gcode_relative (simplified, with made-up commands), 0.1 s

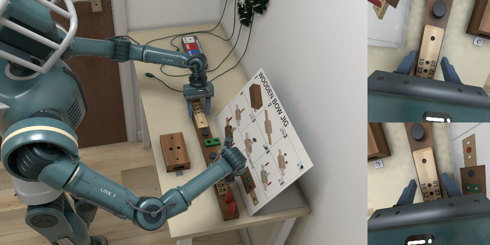R 567 -156 44, 0 34 -94, 100 0 0, 59. L 566 151 45, 0 -34 -94, -100 0 0, 59. Base. Camera 245 -873 1185, 16 65 -75, 98 -21 3

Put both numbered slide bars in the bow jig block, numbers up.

G4 P0
